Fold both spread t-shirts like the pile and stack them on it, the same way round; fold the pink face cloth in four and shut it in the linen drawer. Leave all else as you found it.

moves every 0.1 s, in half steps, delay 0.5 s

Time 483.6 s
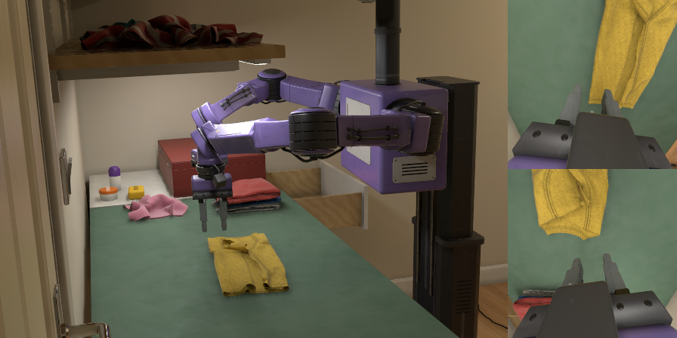C513 R463620705501600500410501457036e513548771 L468622629501600500600499509036e525552567

hold
hold
hold
hold
hold
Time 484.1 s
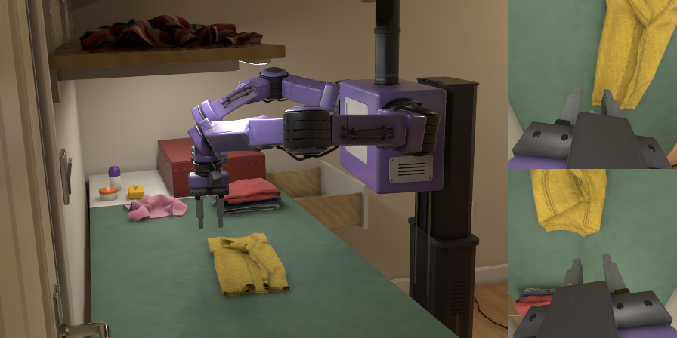C513 R465618705500600500409500458036e513548771 L470620629500600500600500509036e524552567

hold
hold
hold
hold
R500504500 L500504500
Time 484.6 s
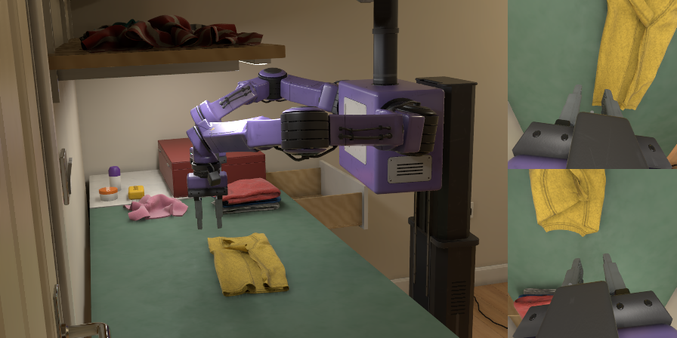C513 R464618705500600500409500458036e513548771 L470621629500600500600500509036e524552567

R500518500e500518500 L500518500e500518500
R500536500e500536500 L500536500e500536500
R500548500e500550500 L500548500e500550500
R500546500e500548500 L500546500e500548500
R500534500e500536500 L500534500e500536500
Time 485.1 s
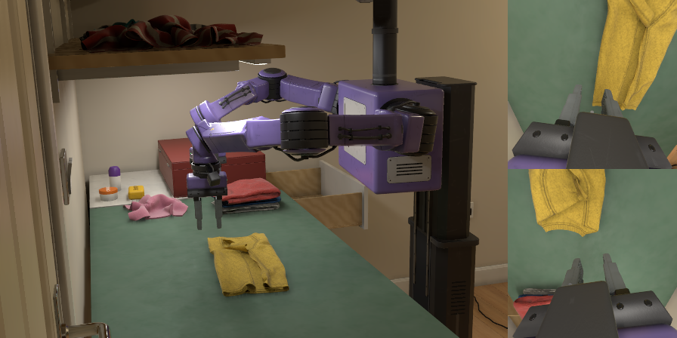C513 R464618705500600500409500458036e513548771 L469621629500600500600500509036e524552567

hold
hold
hold
hold
R497500494498492500500 L518500513500488500500
